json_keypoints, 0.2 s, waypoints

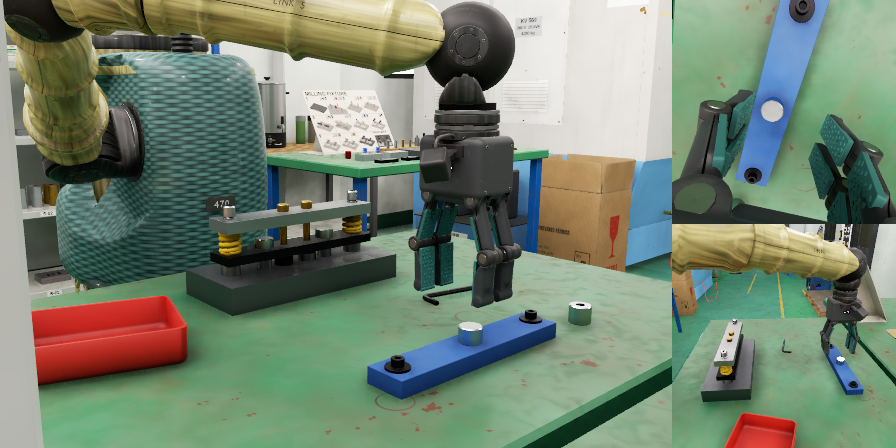R 901 -71 931, 1 0 -100, -100 -8 -1, 64. Base. Camera 1379 -571 1125, -80 57 -19, 58 81 0
{"arm": {"points": [900.0, -70.6, 1051.5, 943.0, -67.6, 931.9, 859.3, -74.0, 931.1]}, "base": [0.0, 0.0, 0.000]}

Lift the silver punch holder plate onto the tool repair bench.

{"arm": {"points": [852.4, -71.5, 1071.3, 895.1, -68.6, 951.6, 811.4, -75.1, 951.0]}, "base": [0.0, 0.1, 0.000]}
